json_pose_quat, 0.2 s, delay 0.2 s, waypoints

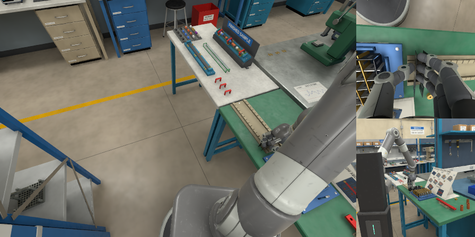R 434 -274 55, 14 7 -99, 88 44 16, 4, tips 0 -14 176, 30 13 178, 0 13 178, -30 13 178. Base. Camera 12 163 815, 58 5 -81, 9 -100 0
{"arm": {"position": [0.434, -0.274, 0.055], "rotation": [0.043, 0.526, 0.847, 0.068], "gripper": 0.004, "thumb": [0.000, -0.014, 0.176], "index": [0.030, 0.013, 0.178], "middle": [0.000, 0.013, 0.178], "ring": [-0.030, 0.013, 0.178]}, "base": [0.000, 0.000, 0.000]}

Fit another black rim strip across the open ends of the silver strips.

{"arm": {"position": [0.434, -0.274, 0.053], "rotation": [0.042, 0.531, 0.844, 0.065], "thumb": [0.000, -0.015, 0.176]}}
